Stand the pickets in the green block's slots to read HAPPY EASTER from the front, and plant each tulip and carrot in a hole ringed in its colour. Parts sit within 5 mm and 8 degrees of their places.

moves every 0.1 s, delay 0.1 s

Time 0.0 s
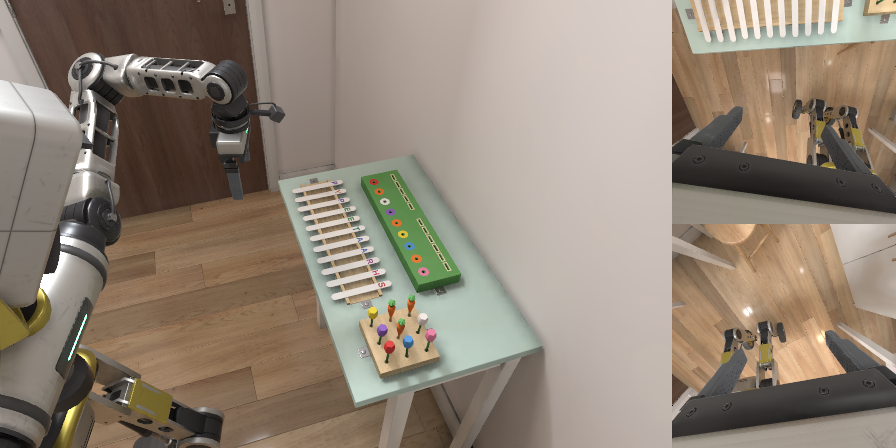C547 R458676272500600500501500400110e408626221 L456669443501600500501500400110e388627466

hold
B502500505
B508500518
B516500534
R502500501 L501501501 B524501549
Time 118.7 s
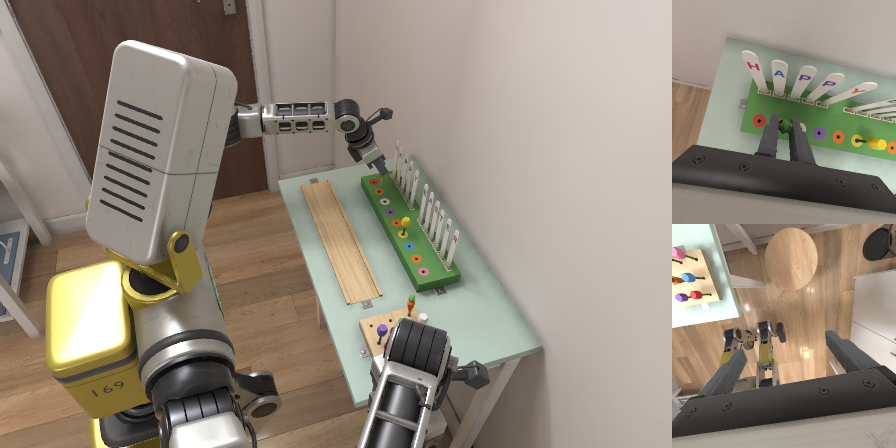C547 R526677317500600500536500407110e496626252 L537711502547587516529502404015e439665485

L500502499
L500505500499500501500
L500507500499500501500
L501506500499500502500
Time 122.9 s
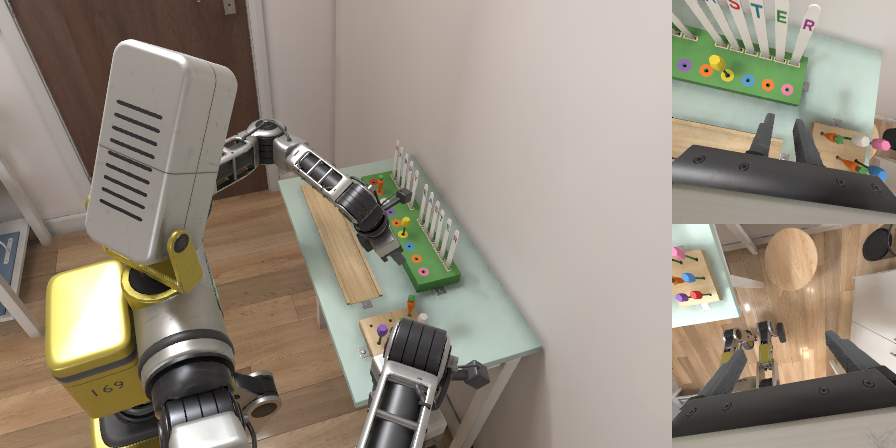C547 R526676317500600500536500407110e496626252 L540710423547587515530500404027e469667470

L506503459500500499500e524502474
L504503472
L502502483
L501501492
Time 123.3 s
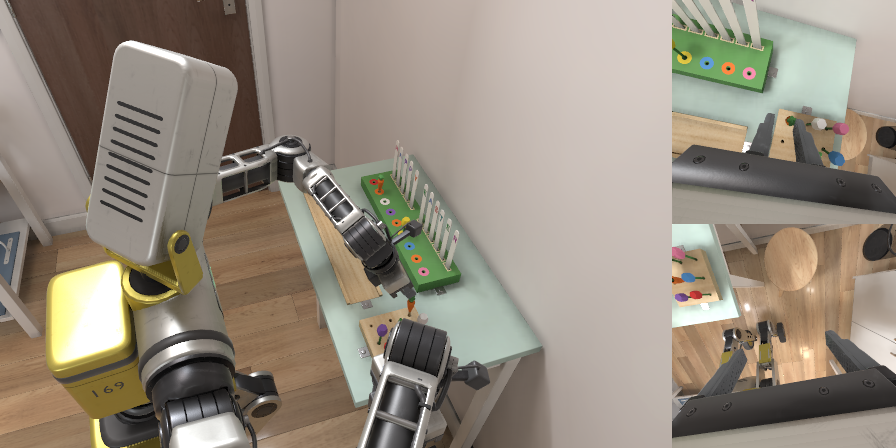C547 R526677317500600500536500407110e496626252 L543711404547587515530500405027e480668458

hold
hold
L503508501
L506516500
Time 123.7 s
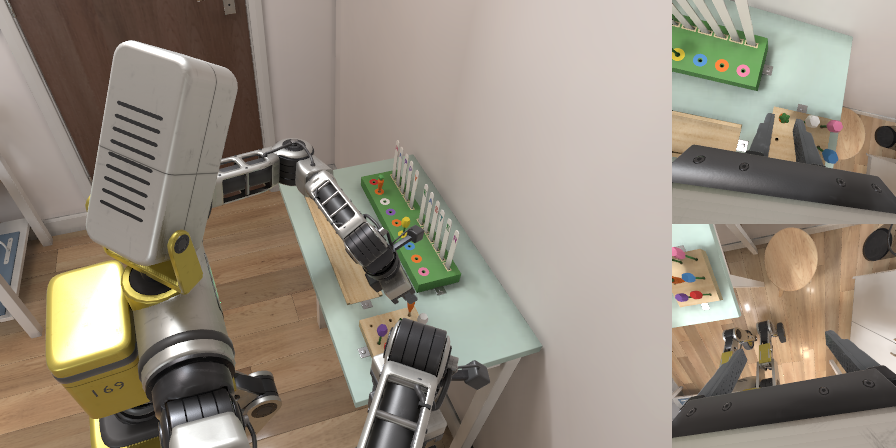C547 R526676317500600500536500407110e496626252 L543712402548587515530500405027e481669456

L506521500
L505521501
L503516501
L502508501
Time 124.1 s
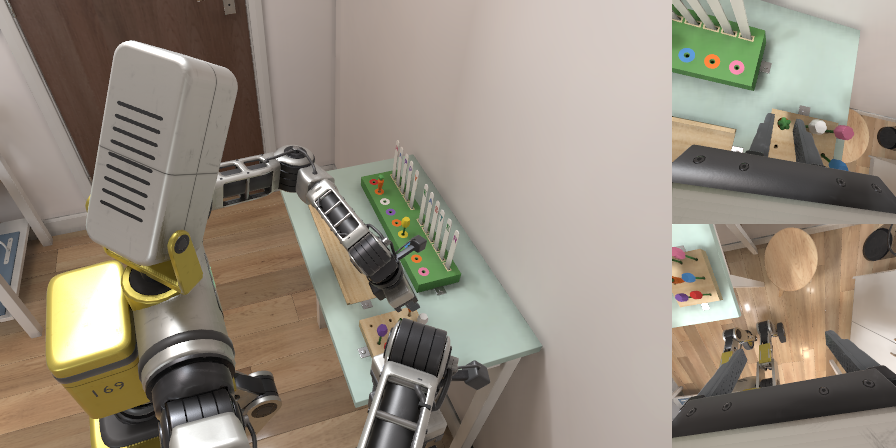C547 R526677317500600500536500407110e496626252 L546720402547587515530500405027e481673455

L501504500
hold
L500500500
hold
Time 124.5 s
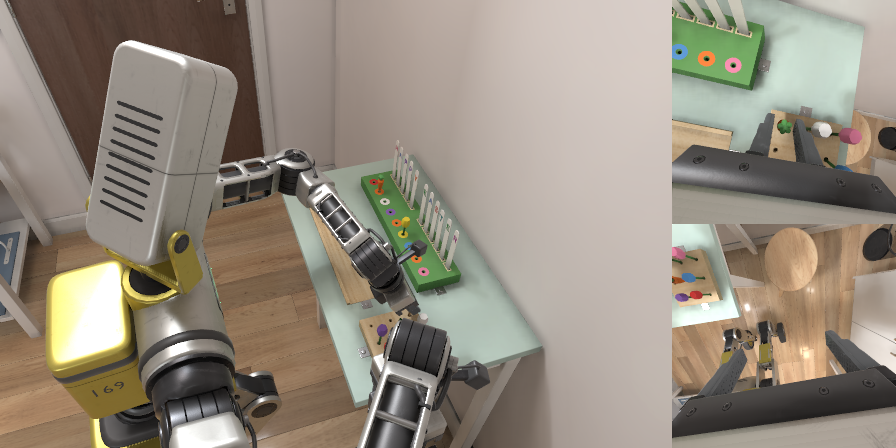C547 R526677317500600500536500407110e496626252 L546722402547587515530500405027e481674455

L500499500499500500473
hold
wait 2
L500499500
L500491501
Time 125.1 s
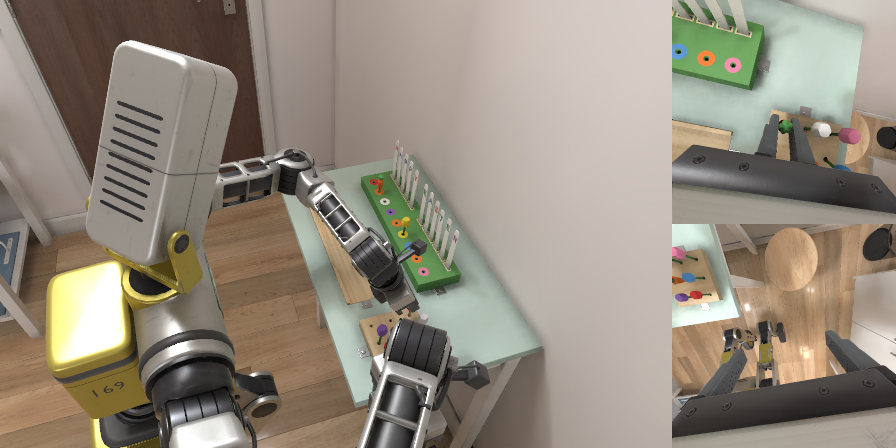C547 R526677317500600500536500407110e496626252 L546722402548587514530499405015e481674455

L499482503
L494476515e493484514
L490475529
L488482544
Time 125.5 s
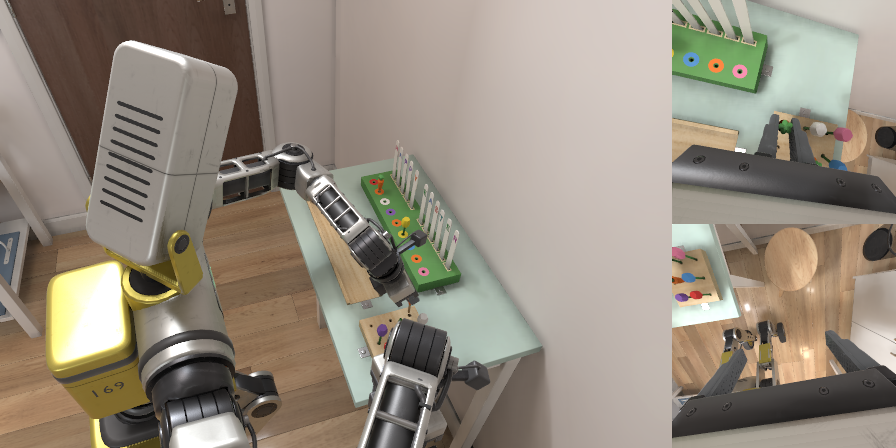C547 R526677317500600500536500407110e496626252 L545715405548587514530499405015e480670458

L489491554501501501500
L492497559
L496499559
L500500559e467495522
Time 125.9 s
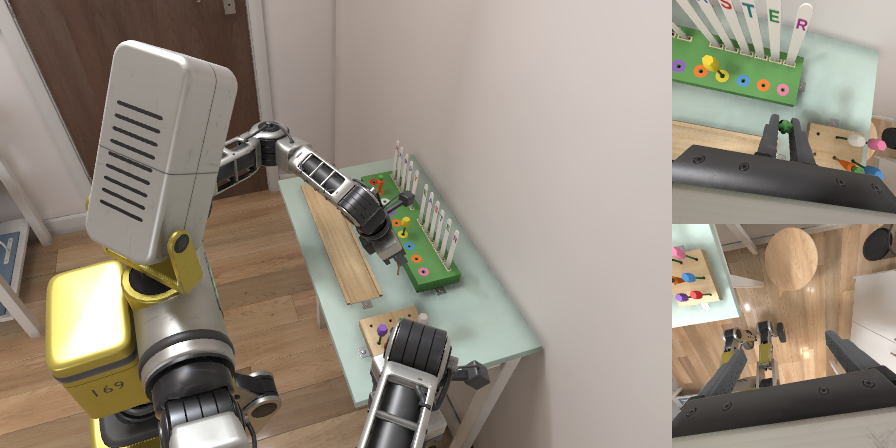C547 R526677317500600500536500407110e496626252 L541710428547587514529500404015e466667473

L503500560501499500500e470494518
L506499558e477497512
L508500554e483498508
L509501546
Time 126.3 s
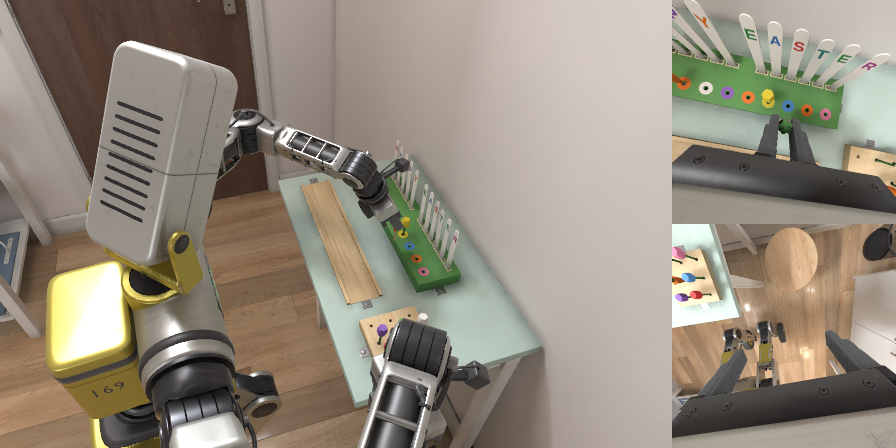C547 R526676317500600500536500407110e496626252 L542710454547587515529501404015e453666480

L509502536
L508504523
L505505513
L502503505
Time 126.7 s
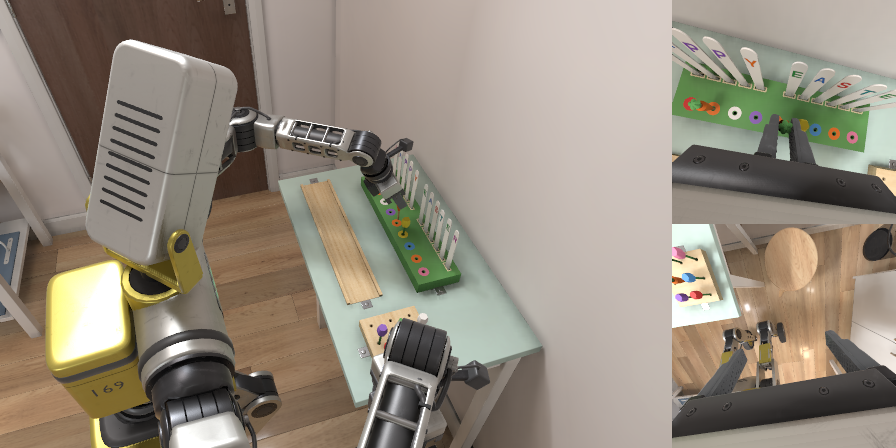C547 R526677317500600500536500407110e496626252 L546711470547587515529501404015e450666481

hold
L500500500
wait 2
L500503500500500501500
L500505500499500502500
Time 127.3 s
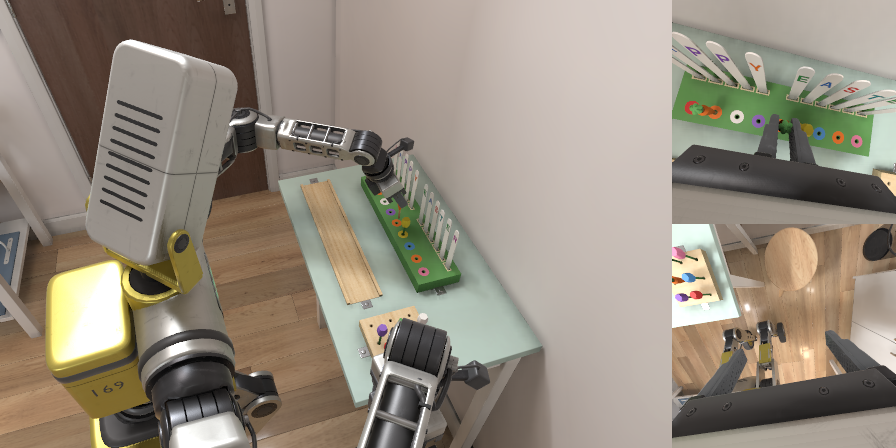C547 R526677317500600500536500407110e496626252 L546712472547587516530501404015e451666481

L500506500
L500506500499501502500
L500506500499501502500
L500506500499500502500
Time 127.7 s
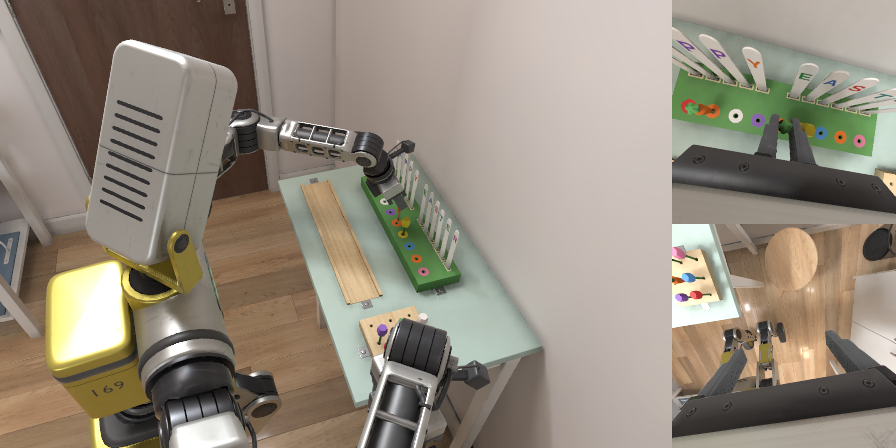C547 R526677317500600500536500407110e496626252 L546714472544589514529501404015e452667481

L500505500
L500505500
L500506500
L500506500
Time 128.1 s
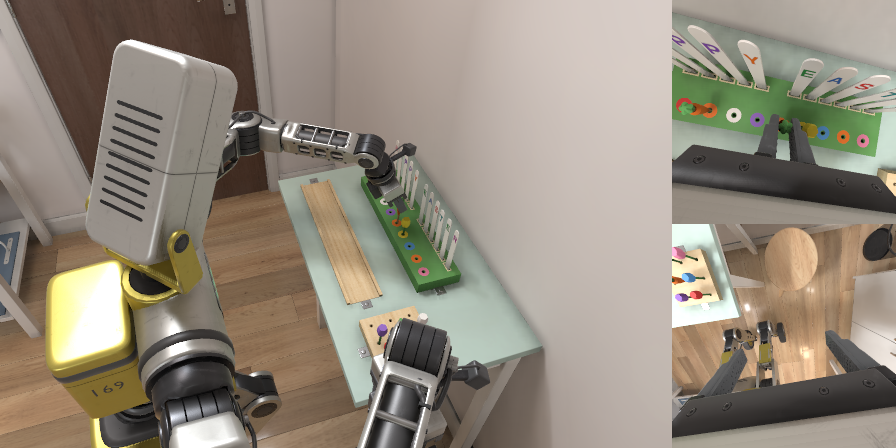C547 R526677317500600500536500407110e496626252 L546717472543589513529500404015e452668480

L500505500
L500505500
L500506500
L500506500
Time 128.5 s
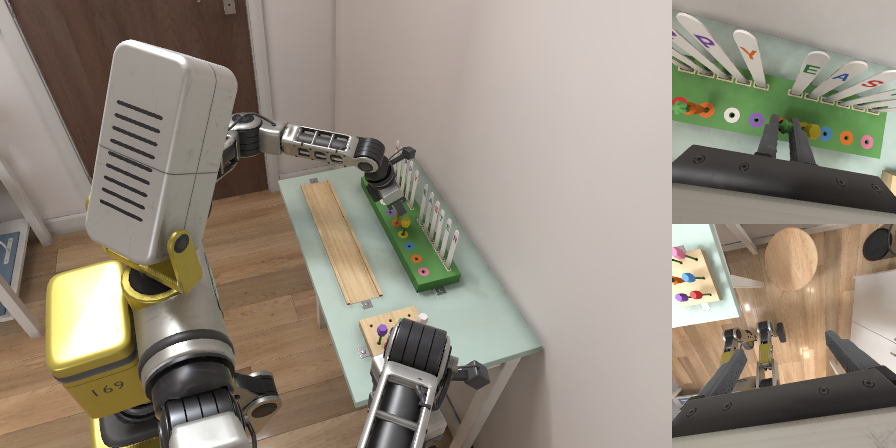C547 R526677317500600500536500407110e496626252 L546719472543589513529500404015e452669480

L500505500
L500505500
L500505500
L500504500
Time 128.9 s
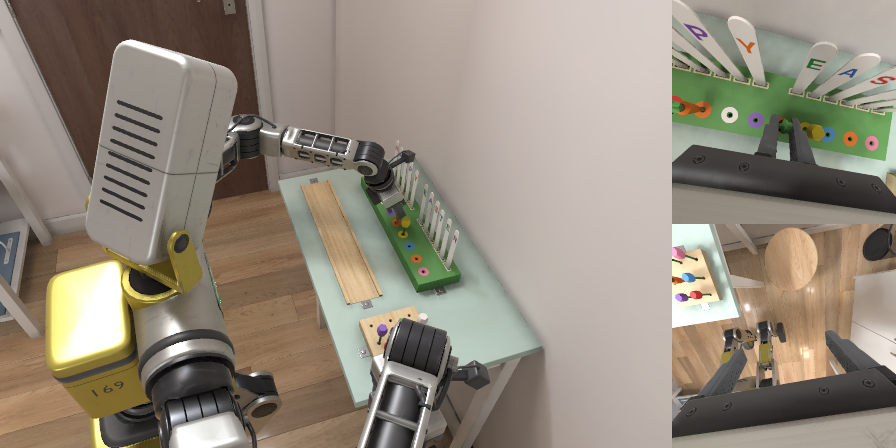C547 R526677317500600500536500407110e496626252 L546721472543589513529500404015e452670480

hold
L500502500
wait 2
L500502500499500500512
hold
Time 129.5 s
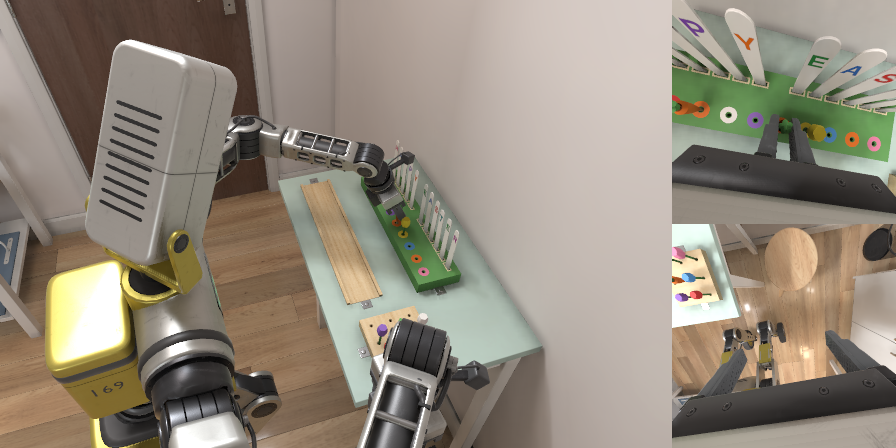C547 R526677317500600500536500407110e496626252 L546722472543589513529500404015e452670480

hold
hold
L498495498
L493486494
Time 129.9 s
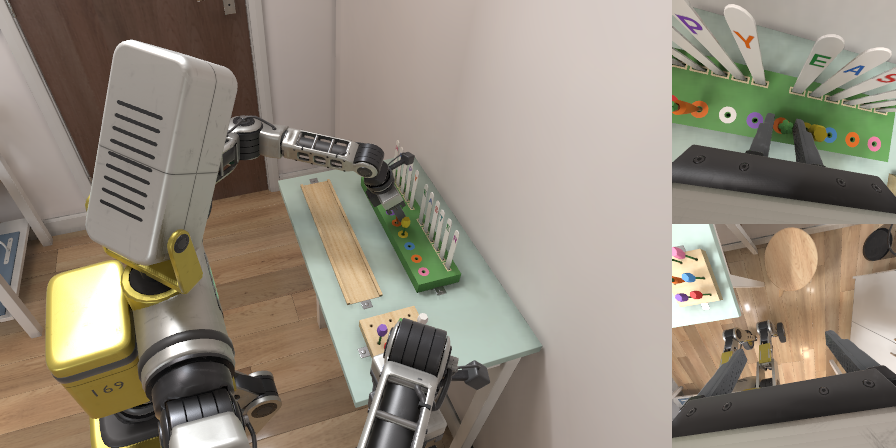C547 R526677317500600500536500407110e496626252 L546723472543589513529500404027e452670480

L488478485
L484476470501500499500e495487504
L483479457
L484485448
